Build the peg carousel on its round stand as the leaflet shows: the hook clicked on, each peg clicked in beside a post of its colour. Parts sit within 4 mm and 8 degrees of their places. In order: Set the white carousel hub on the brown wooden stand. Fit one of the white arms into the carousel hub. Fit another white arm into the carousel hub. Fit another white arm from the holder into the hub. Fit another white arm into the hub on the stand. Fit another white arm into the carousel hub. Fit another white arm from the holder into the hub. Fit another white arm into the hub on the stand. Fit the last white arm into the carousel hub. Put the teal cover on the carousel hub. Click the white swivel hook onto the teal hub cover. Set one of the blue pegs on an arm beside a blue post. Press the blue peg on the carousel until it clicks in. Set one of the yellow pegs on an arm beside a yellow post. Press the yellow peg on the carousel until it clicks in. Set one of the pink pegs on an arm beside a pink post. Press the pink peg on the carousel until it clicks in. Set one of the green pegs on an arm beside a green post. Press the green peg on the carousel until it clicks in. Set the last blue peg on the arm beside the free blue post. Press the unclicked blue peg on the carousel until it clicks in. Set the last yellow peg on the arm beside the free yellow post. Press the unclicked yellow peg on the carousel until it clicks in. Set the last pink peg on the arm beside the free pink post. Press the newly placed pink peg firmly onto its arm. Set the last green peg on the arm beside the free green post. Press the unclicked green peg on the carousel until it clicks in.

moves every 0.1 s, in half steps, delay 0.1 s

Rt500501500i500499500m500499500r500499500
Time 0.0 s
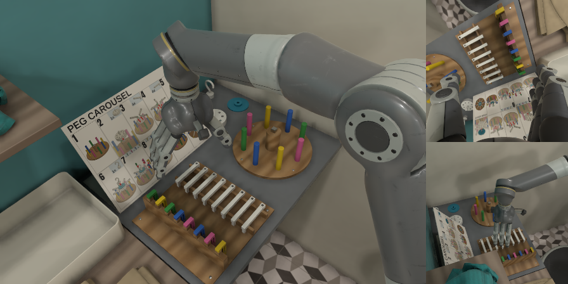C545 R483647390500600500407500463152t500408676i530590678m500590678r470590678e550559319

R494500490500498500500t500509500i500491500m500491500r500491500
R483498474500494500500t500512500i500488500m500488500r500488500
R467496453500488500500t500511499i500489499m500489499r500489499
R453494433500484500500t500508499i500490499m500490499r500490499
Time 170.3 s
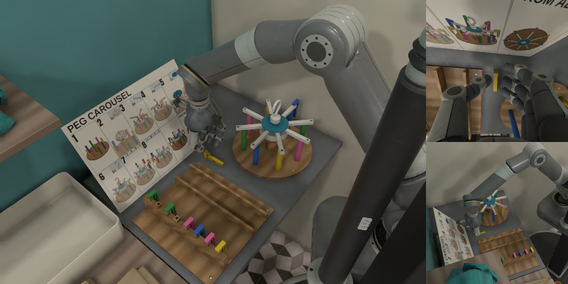C545 R488694443503600505558494581020t500477675i530520678m500520678r470520678e551574387

R500500500500500500500
hold
R502502501
R500514500500502500500
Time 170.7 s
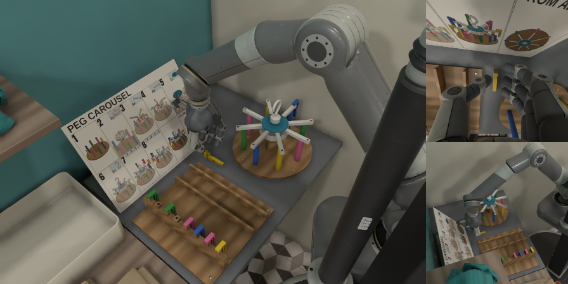C545 R488694443503600505558494581020t500477675i530520678m500520678r470520678e551574387

R499530497
R499534497500502500500
R500528500
R502522501
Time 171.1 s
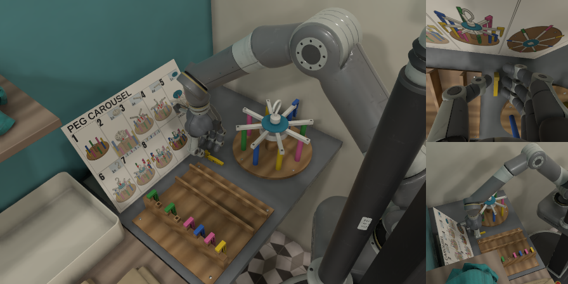C545 R487700443504600505559494581020t500477675i530520678m500520678r470520678e549575388

R502516501
R500508500
R501502498
hold
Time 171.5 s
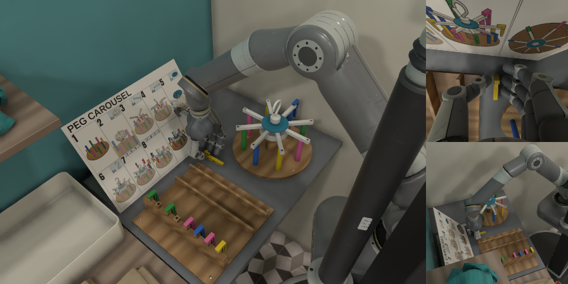C545 R487703443503600505559494580020t500477675i530520678m500520678r470520678e548577389

hold
R500500500t500504500m500497500
Rm500494498
Rt500505500
Rt500504500m500494498
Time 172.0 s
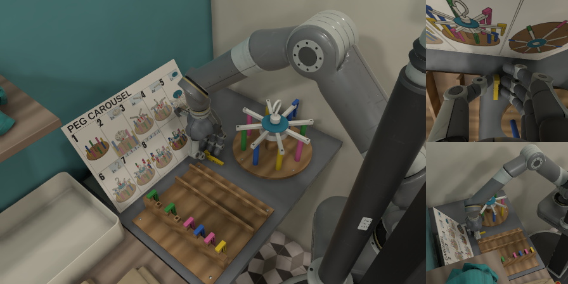C545 R487703443503600505559494581013t500480675i530520678m500516677r470520678e548577389

hold
Rt500503500m500496499
Rt500504500
hold
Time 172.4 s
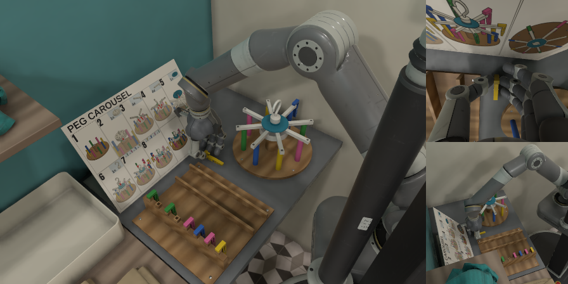C545 R487703443503600505559494581009t500482676i530520678m500514676r470520678e548577389

Rt500505500
Rm500496499
hold
hold
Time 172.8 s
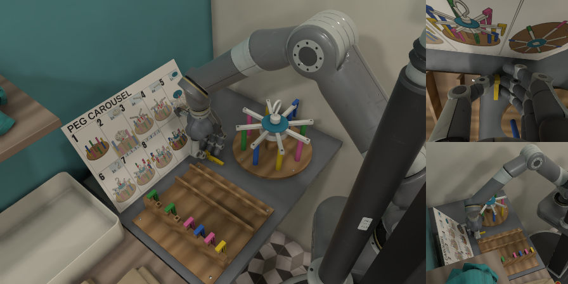C545 R487703443503600505559494581008t500484677i530520678m500515677r470520678e548577389

R500484500499496502500
R500464500496490502500
R500446496489468510500
R499438490482444519500
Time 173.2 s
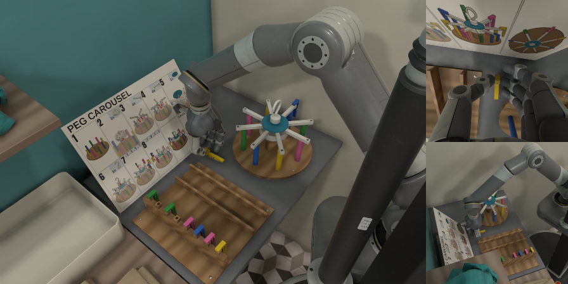C545 R487697443501600503553497584008t500484677i530520678m500516677r470520678e550575389

R496442479479430527500
R489452463481426533500
R481466445484424539500e569492536
R476480430486424543500e566500541
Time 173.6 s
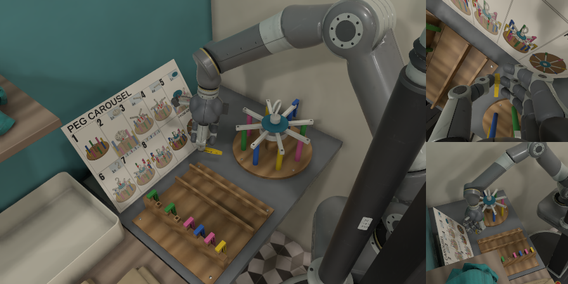C545 R485686436483597486502515599008t500484677i530520678m500516677r470520678e564571394

R475492420491424548500
R472500414494426550500
R474508422498434552500
R477516436500444548500
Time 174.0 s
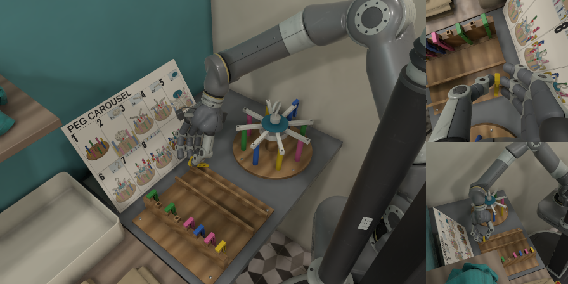C545 R479684418464587466444509582008t500484677i530520678m500516677r470520678e577572402

R487526462500462535500
R495532485500484516500
R503520502503496502500
R514500513511500493500
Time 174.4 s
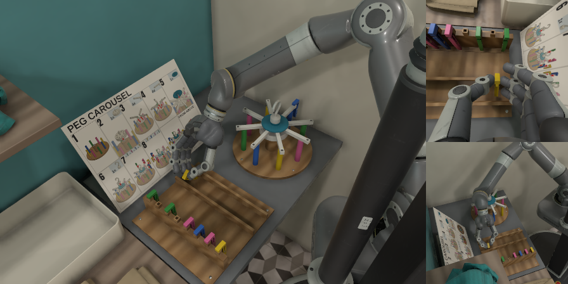C545 R476690411456579457426495567008t500484677i530520678m500516677r470520678e584580412

R514488515517500487500
R512486512519500483500
R511488513520500482500
R511488513520500482500
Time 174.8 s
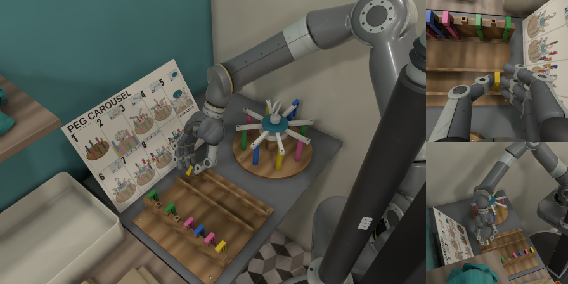C545 R479688415465588468425494566008t500484677i530520678m500516677r470520678e580574406

R511490513522500483500
R510492511522500483500
R510494511520500482500
R511494513520500482500
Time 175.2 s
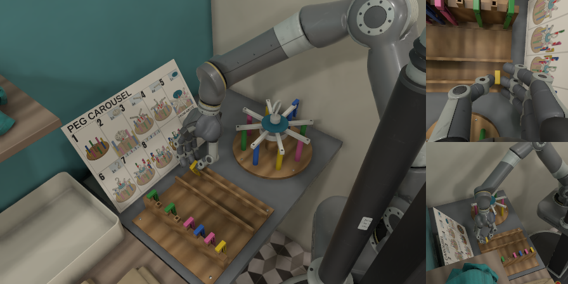C545 R482686418477596482425494565008t500484677i530520678m500516677r470520678e575568396

R511496513522500483500
R511498513522500483500
R512500512519500483500
R509500512518500485500
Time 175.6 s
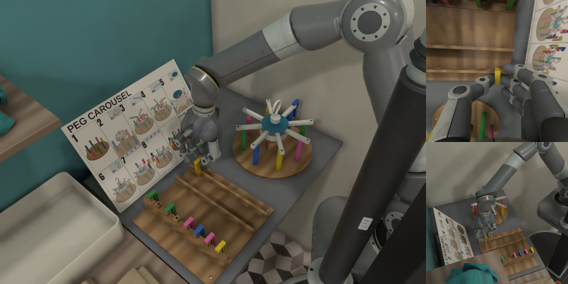C545 R485686421490599497424494565008t500484677i530520678m500516677r470520678e569565389

R504496505512500491500
R498492496
R496484495
R498476496
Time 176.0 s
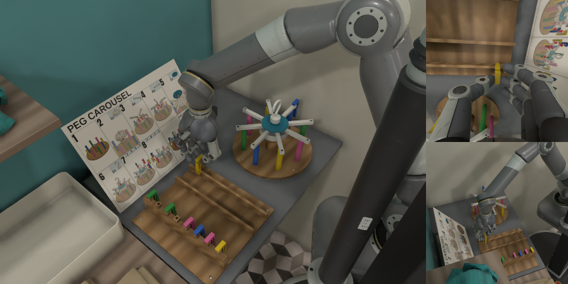C545 R485684422495600504424494564008t500484677i530520678m500516677r470520678e566564385

R499480497
hold
hold
R500480500
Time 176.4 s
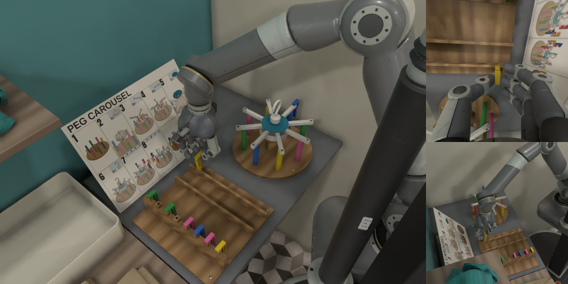C545 R485681422495600504424494564008t500484677i530520678m500516677r470520678e567563384

R501456498500502500500
R503430499500514500500
R506412506500530500500
R520410521499556502500
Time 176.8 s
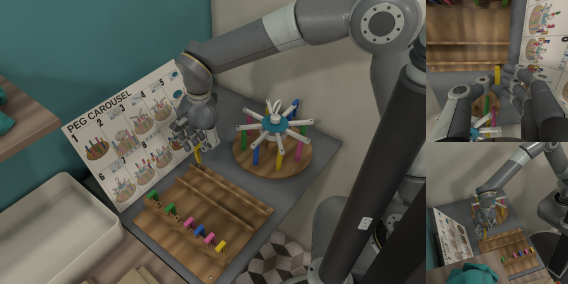C545 R485670422495600504429494570008t500484677i530520678m500516677r470520678e569561380

R537424540499580502500
R555452560499586502500
R567478572499582502500
R575494578500576504500
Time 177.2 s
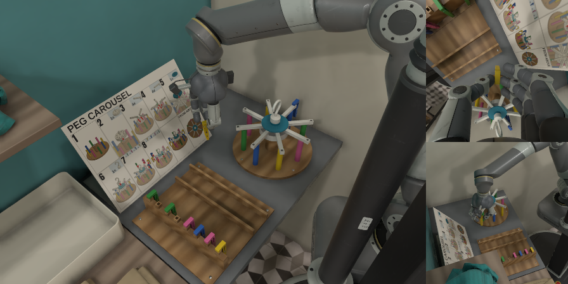C545 R495656432496600506479493598008t500484677i530520678m500516677r470520678e574556374

R575500578501572505500
R576500577501570503500
R575500578501570503500
R573500577501572505500
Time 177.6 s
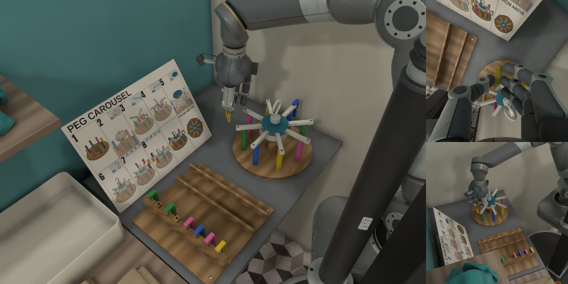C545 R511655449497600508534493594008t500484677i530520678m500516677r470520678e578556375

R573500577501572505500
R573500577502570504500
R573500577502572504500
R573500577503572506500
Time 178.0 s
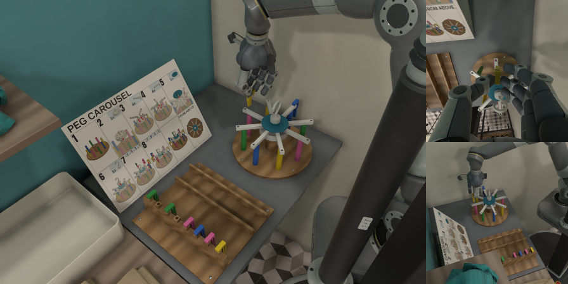C545 R528656467499599510579495561008t500484677i530520678m500516677r470520678e580557379

R572506572503568506500
R550524550503556506500
R524546526502542504500
R507554508502524501500
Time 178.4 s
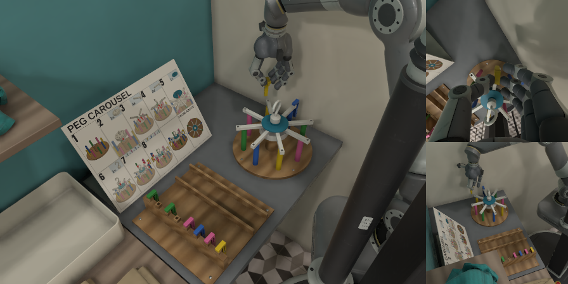C545 R541659480499599512598499518008t500484677i530520678m500516677r470520678e580560385

R500556500
R499548497
R499538497
R500522500
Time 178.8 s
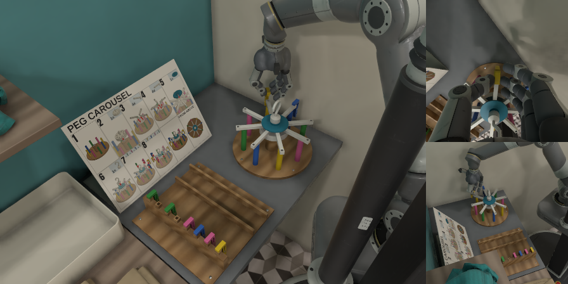C545 R541671480500599512599499511008t500484677i530520678m500516677r470520678e578562389

R500506500
hold
hold
R500500500
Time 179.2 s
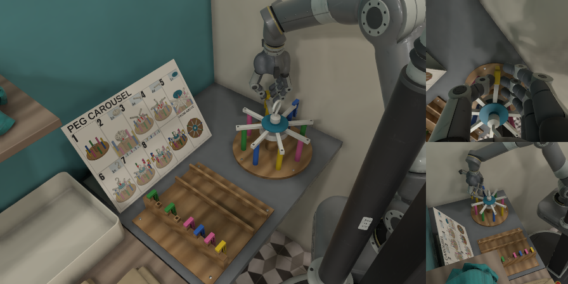C545 R541672480500599513599499511008t500484677i530520678m500516677r470520678e578563390

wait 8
R502502501500502500500
R504506500500504500500
R504508500500504500500
R502508501
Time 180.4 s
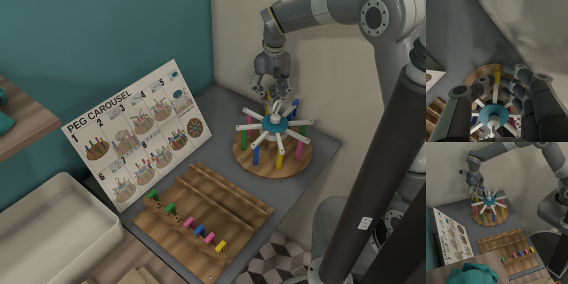C545 R541673481500599513600499509008t500484677i530520678m500516677r470520678e578563390

R500508500
R501506498
R501506498
R500506500
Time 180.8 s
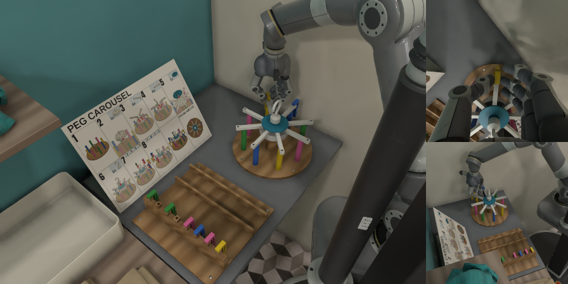C545 R542675480500599513600499509008t500484677i530520678m500516677r470520678e577563390

R500506500500498500500
R498506499500496500500
R498506499500496500500
hold
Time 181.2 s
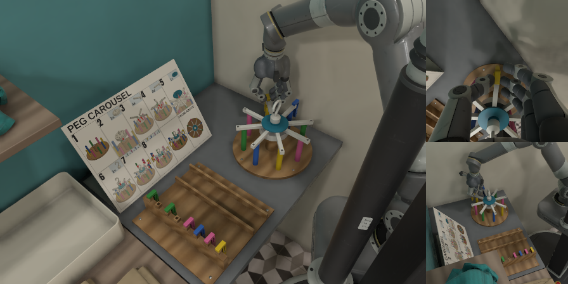C545 R541676480500599513599499511008t500484677i530520678m500516677r470520678e577563391

hold
hold
hold
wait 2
Rt500496499m500503499
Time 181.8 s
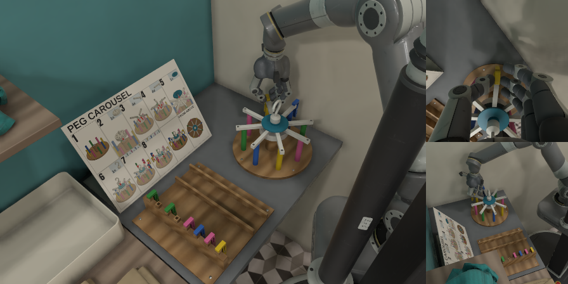C545 R541677480500599513599499511008t500484677i530520678m500516677r470520678e577564391

hold
hold
Rt500496499m500504501
Rt500495500m500502501
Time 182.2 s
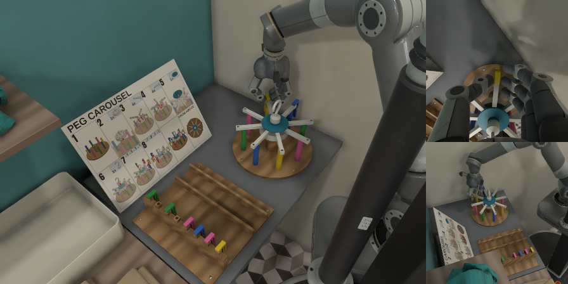C545 R541677480500599512599499511014t500481676i530520678m500518676r470520678e577564391

Rt500496500
Rt500498500m500501501
hold
hold
R500478500t500501500
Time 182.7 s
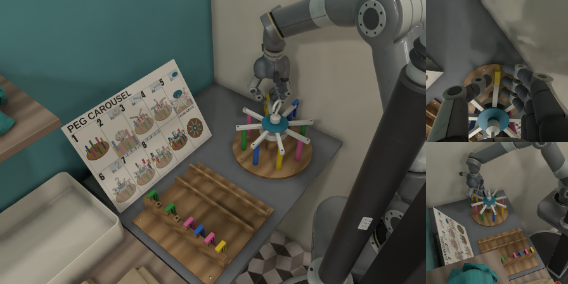C545 R541677480500599512599499511021t500477676i530520678m500521678r470520678e577564391

R500460500500494500500t500509497i500496499m500496499r500496499
R501462498497464498500t500504500i500497500m500497500r500497500
R500478500491430492500t500507498i500496499m500496499r500497499
R500488500489416491500t500517493i500491497m500491497r500491497
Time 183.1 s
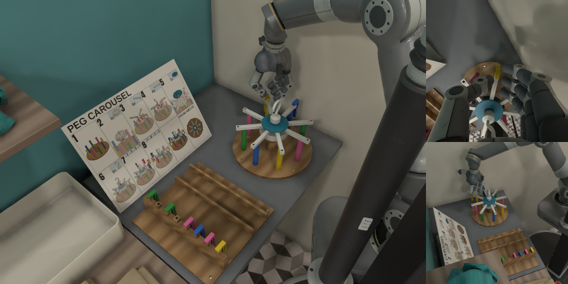C545 R541670480499599511595498530013t500482675i530518678m500518678r470518677e579562390

R500492496490412494500t500502500i500499500m500499500r500499500
R502494492489410496500t500495503m500502502r500502502
R503498490488408497500i500504502m500503502r500504502
R501502491487408499500t500494502
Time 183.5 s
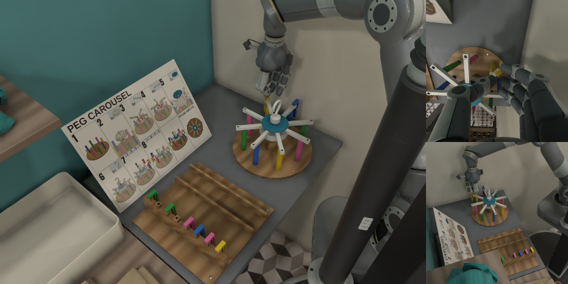C545 R541668479500600502555499584008t500485675i530515677m500516678r470516678e582564394

R502502489488410500500
R502506492492428502500
R501510498494454503500
R500514500496476502500
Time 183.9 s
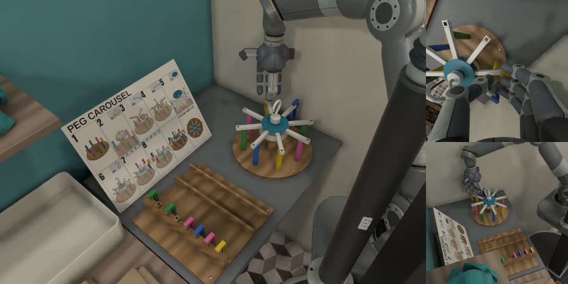C545 R542669477500600494499506600012t500481676i530517678m500517678r470517678e585567398

R499516502498490499500
R501516498
R500518496
R501516494
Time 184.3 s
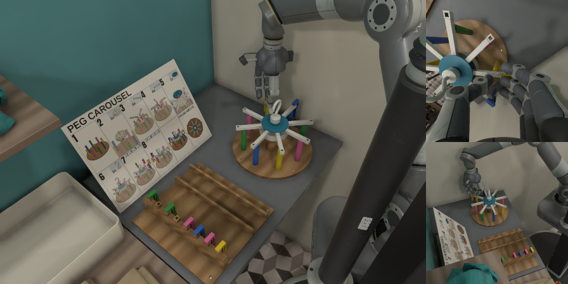C545 R542672477501600493491507599012t500481676i530517678m500516677r470517678e585568401

R501518494m500502501
R501520494497502501500m500502502
R501520494
R500520493m500502503
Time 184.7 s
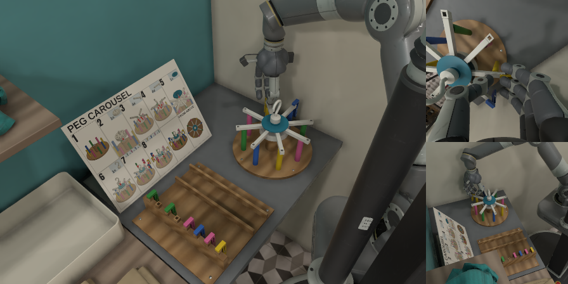C545 R542673477500600494491506599012t500481676i530517678m500516676r470517678e585568400

hold
Rm500502504
Rm500503504
hold
Rm500504504
R500520493t500498500i500502500m500506504r500502500
R500504493t500489500i500511500m500516504r500510500
R500484493t500488500i500512500m500521504r500512500
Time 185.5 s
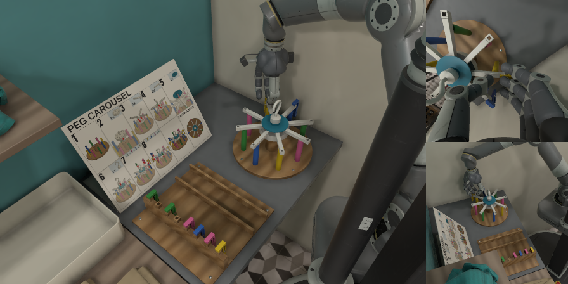C545 R542673477500600495491505599012t500481676i530517678m500516677r470518678e585568400

R488464481497484501500t500490500m500522503
R468448463498464503500m500511500
R449458440499452506500i500502500m500498498
R435482425499448506500m500493498
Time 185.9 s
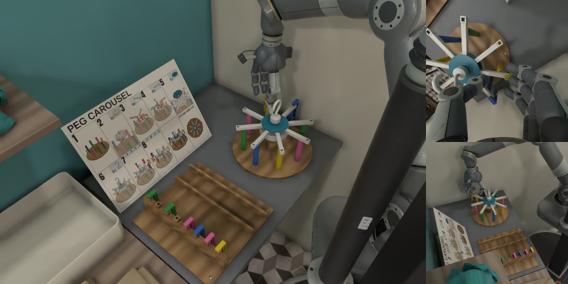C545 R538666472500600493478507597044t500469676i530529678m500537680r470529678e586565396

R428498414499446506500
R426502413499446506500
R429500412498446508500
R430500410498446508500
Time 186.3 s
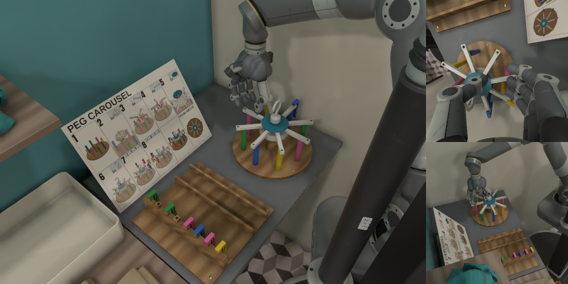C545 R523664454498600492441505580039t500469676i530529678m500531679r470529678e584561389

R432500410500446507500e497492482
R436500407500446507500
R441500407499448509500
R443500404499448509500
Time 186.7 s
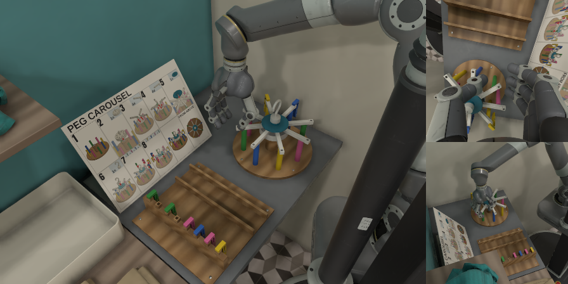C545 R508664434496600491413501549039t500468676i530529678m500530679r470529678e583559384

R446500399499446509500
R448500398499446509500
R454498397502446508500
R458500394502446508500
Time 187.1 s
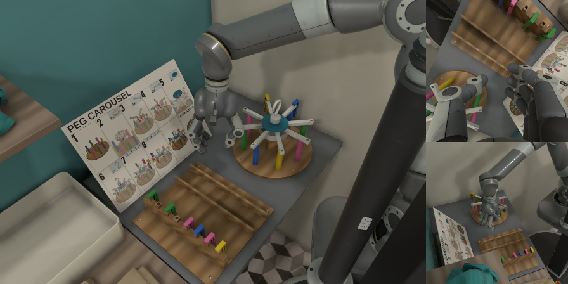C545 R495664412494599489401495510038t500468676i530529678m500530679r470529678e581557380

R459500395501448510500
R459500395501448510500
R460500393501446510500
R462502394504446509500
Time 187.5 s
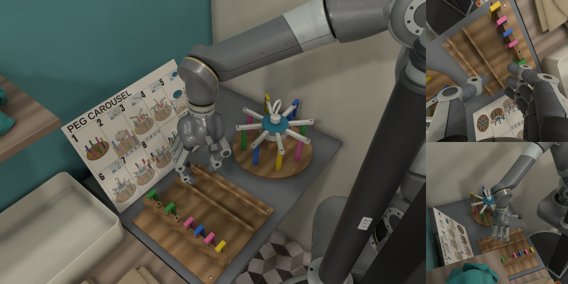C545 R486664389492599489406489469038t500468676i530529678m500530679r470529678e579555375

R470526413504444509500
R479556437503444511500
R489564468501458510500
R497554489500478504500
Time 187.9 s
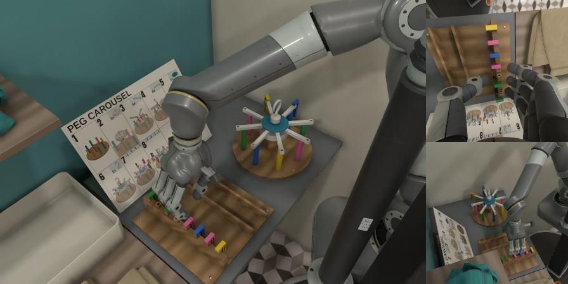C545 R479670370490599488429485432038t500468676i530530678m500530679r470530678e574557377

R501532498499492502500
R501514503
hold
hold
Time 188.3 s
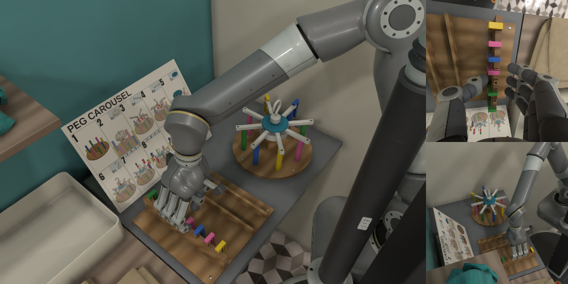C545 R478678368490599487437483424038t500468676i530530678m500530679r470530678e571560381

R500514500
R500530500
R500534500
R501530498
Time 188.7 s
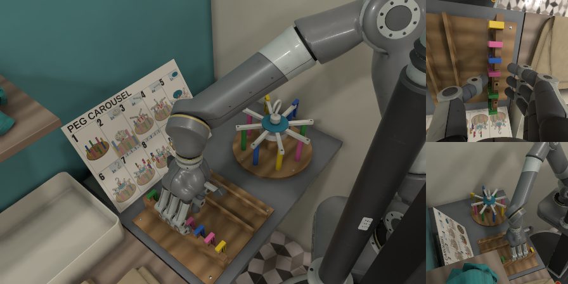C545 R479681368490599487436483425038t500468676i530530678m500530679r470530678e570561382

R503524499
R502518501
R500510500
hold
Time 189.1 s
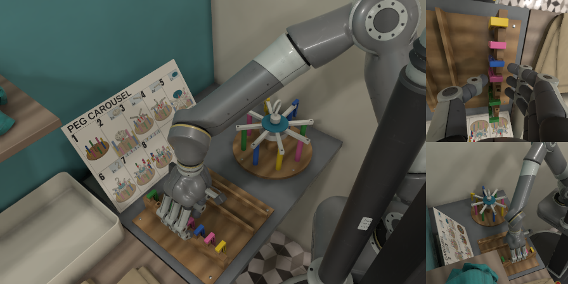C545 R479687368490599487436483425038t500468676i530530678m500530679r470530678e567563384

hold
hold
Rt500507500m500496501
hold
Rm500496501
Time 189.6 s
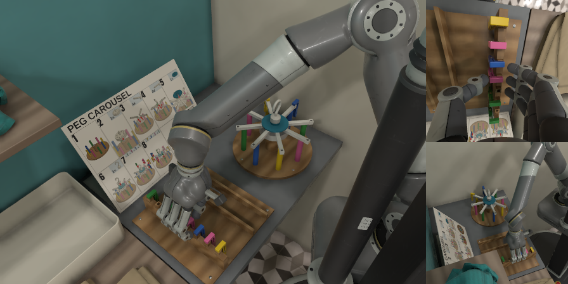C545 R479687368489599487436483425034t500471676i530530678m500529679r470530678e567563384

Rm500496501
Rt500505500m500495501
Rt500506499m500494500
Rt500507499m500493499
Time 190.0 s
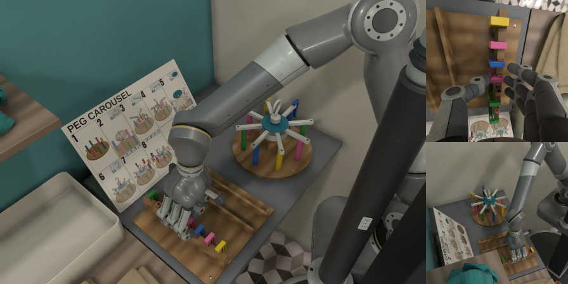C545 R479687368490599487436483425027t500474676i530530678m500525681r470530678e567563384

Rt500507498m500492499
Rt500508497
hold
Rt500508496m500493498
hold
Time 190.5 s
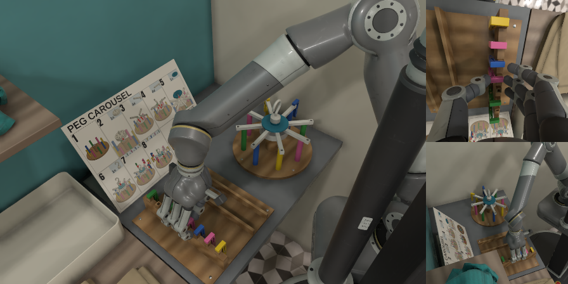C545 R479687368489599487436483425025t500475676i530530678m500524681r470530678e567563384

R499498497
R499480497
R500456500500502500500
R500428500499518497500
